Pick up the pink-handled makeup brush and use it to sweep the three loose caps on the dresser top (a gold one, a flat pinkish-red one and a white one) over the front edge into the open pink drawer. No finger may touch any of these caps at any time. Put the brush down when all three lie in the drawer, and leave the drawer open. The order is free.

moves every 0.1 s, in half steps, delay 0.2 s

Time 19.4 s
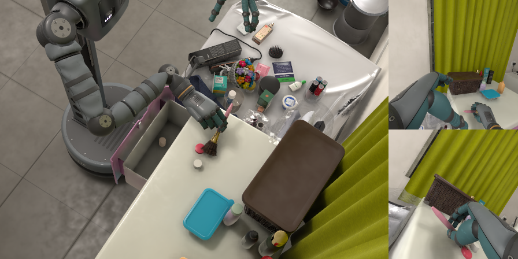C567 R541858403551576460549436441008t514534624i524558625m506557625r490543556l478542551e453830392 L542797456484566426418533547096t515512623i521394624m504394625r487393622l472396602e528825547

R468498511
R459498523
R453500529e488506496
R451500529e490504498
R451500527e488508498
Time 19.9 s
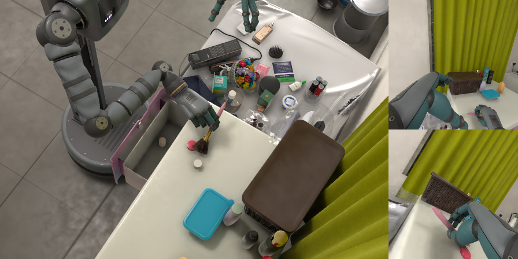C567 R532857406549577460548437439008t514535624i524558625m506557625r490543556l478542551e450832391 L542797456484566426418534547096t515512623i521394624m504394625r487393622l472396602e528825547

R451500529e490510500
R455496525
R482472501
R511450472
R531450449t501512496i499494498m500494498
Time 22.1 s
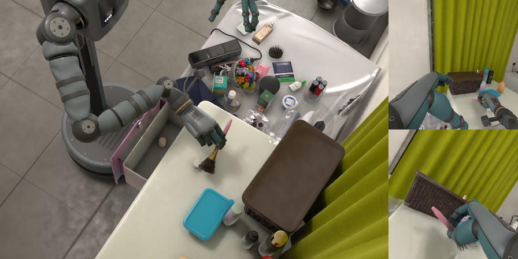C567 R539850387549577460549437439008t514535624i524558625m507558625r490543556l478542551e445825385 L542797456484566426418534547096t515512623i521394624m504394625r487393622l472396602e528825547

R494528504
R490516506e500502500
R484504508
R476500513
R467500519
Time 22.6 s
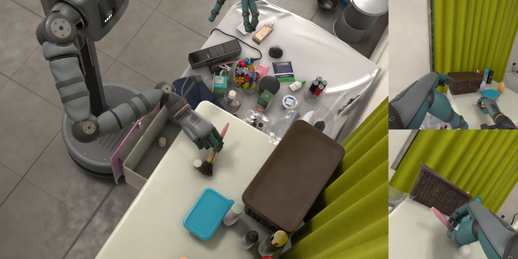C567 R537857388549577460549437439008t514535624i524558625m507558626r490543556l478542551e444827386 L542797456484566426418534547096t515512623i521394624m504394625r487393622l472396602e528825547

R459498523
R455500525t502514495m499492496
R455500527
R455500527e486500496
R455500527
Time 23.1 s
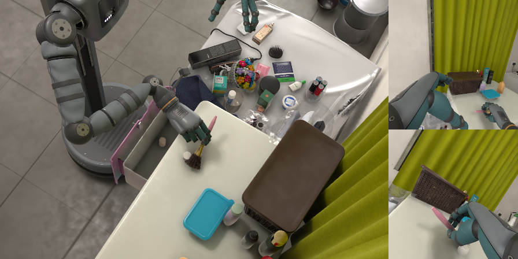C567 R526857394549577460549437439008t514535624i524558625m506558625r490543556l478542551e438829385 L542797456484566426418534547096t515512623i521394624m504394625r487393622l472396602e528825547

R455498527
R453500527
R459496525
R480482511
R502470498
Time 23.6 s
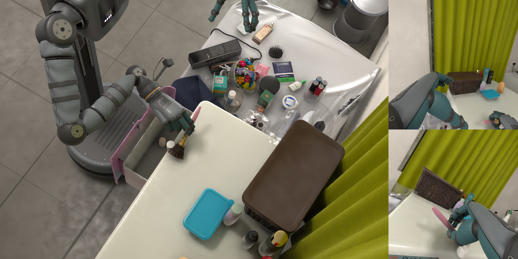C567 R514857401550577460549437439008t514535624i524558625m506558625r490543556l478542551e434831385 L542797456484566426418534547096t515512623i521394624m504394625r487393622l472396602e528825547

R506478496
hold
R498498500
hold
hold
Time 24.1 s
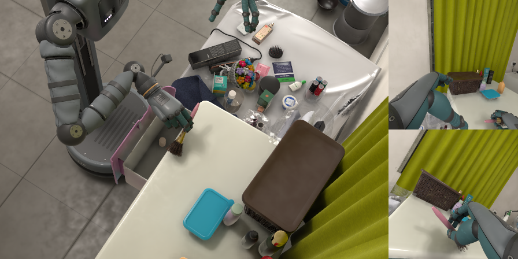C567 R515853401549577460549437439008t514534624i524558625m506558625r490543556l478542551e434829384 L542797455484566426418533547096t515512623i521394624m504394625r487393622l472396602e528825547

hold
R491488468498498512500e483468482
R484480434497498524500e463444471
R480484423497498530500e457442475
R482496422495498534500
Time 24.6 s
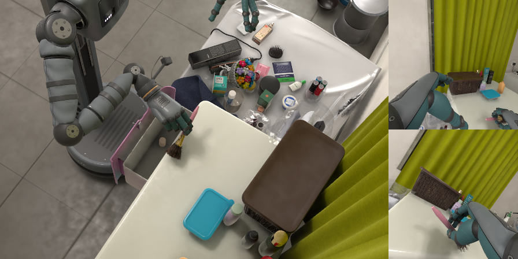C567 R513851394542581459555441441008t514534624i524558625m506557625r489543556l478542551e430823381 L542797456484566426418534547096t515512623i521394624m504394625r487393622l472396602e528825547

R482504422495498534500
R482510424495498534500
R480514425493498536500
R480518423493498536500
R478524423495498534500
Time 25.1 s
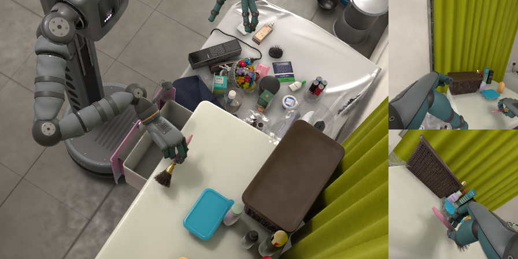C567 R507853372514588455573460444008t514535624i524558625m506558625r490543556l478542551e421813377 L542797455484566426418534547096t515512623i521394624m504394625r487393622l472396602e528825547

R478528425495498534500
R476536427495498536500
R478538435495496532500t502514495i499492497m499493497e512492498
R487532460497498518500e514500500
R494522488498500506500e510508502
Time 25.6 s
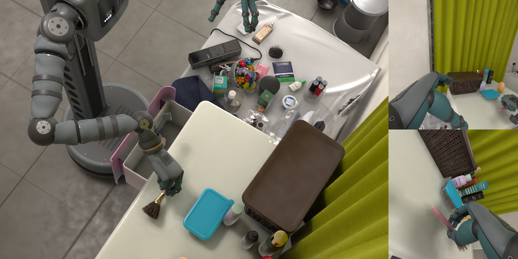C567 R501862350486586452584484448008t514535624i524558625m506558625r490543556l478542551e421810377 L542797455484566426418534547096t515512623i521394624m504394625r487393622l472396602e528825547

R498514504t502512497i498494498m500495498
R498506504t502510497i498495498m500496498
R498504502
hold
hold
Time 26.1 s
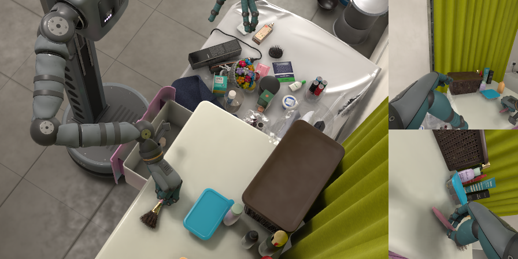C567 R500866348483586451584486448008t515534624i524558625m506557625r490543556l478542551e421811377 L542797455484566426418534547096t515512623i521394624m504394625r487393622l472396602e528825547

hold
hold
hold
R498496504
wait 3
Rt500505499i500497499m500498499
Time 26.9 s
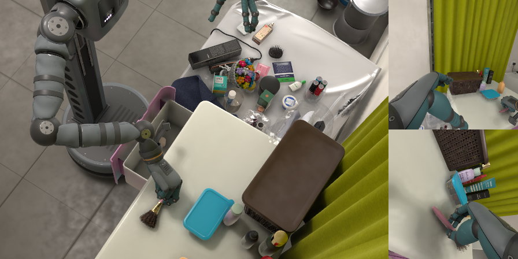C567 R500866349484586451584486448008t515534624i524558625m506557625r490543556l478542551e421811377 L542797455484566426418534547096t515512623i521394624m504394625r487393622l472396602e528825547

R500496502t499500500i500499500m500499500
R500494502t500499500i500501500m500501500
R498492502t500499500i500502500m500502500
R498486502t501498500i500503500m500503500
R498474504498500498500t500497500i500503500m500503500
R498452508496500492500t500493500i500508500m500509500r500498503l501498502
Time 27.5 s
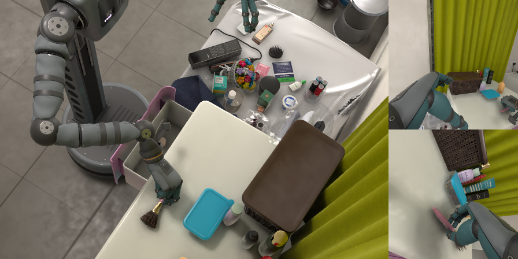C567 R500864349483586451584486448013t514532624i524560625m506560625r489543556l478542551e421811377 L542797455484566426418534547096t515512623i521394624m504394625r487393622l472396602e528825547

R500434516492500488500t500494500r501497504l500499503
R503426524490500486500i500506500r500498507l501498505
R505426530492500484500
R507428532492500484500r500500504l500500502
R509436534492500486500l500500502
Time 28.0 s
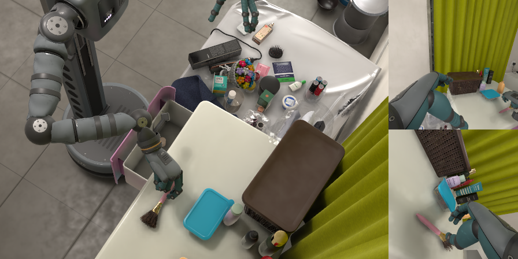C567 R501849352492584446582475449028t514525624i524568625m506568625r490540562l478540555e418807377 L542797455484566426418534547096t515512623i521394624m504394625r487393622l472396602e528825547

R505462524494500492500r500500502
R500488510m501500500r500500502
Rl500500502
hold
hold
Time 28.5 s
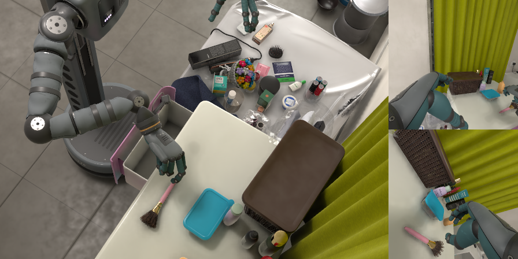C567 R503838358499581442580466451029t514525624i524569625m506569625r490540566l478540558e419806376 L542797455484566426418533547096t515512623i521394624m504394625r487393622l472396602e528825547

Rl501499501
hold
hold
hold
hold
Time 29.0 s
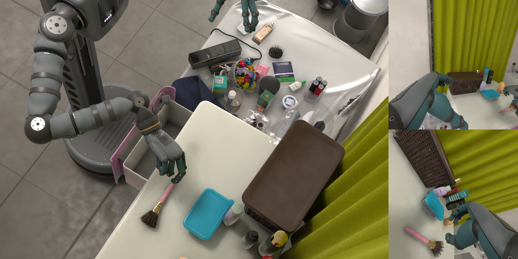C567 R503838358498581442580466450029t514525624i524569625m507569625r490540566l479539560e419806377 L542797455484566426418534547096t515512623i521394624m504394625r487393622l472396602e528825547

hold
hold
hold
hold
hold
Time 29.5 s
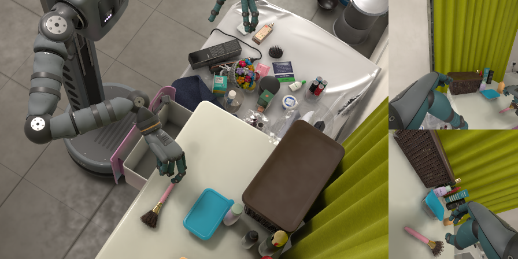C567 R503838357498581442580466450029t514525624i524569625m507569625r490540566l479539560e419806377 L542797455484566426418534547096t515512623i521394624m504394625r487393622l472396602e528825547

done
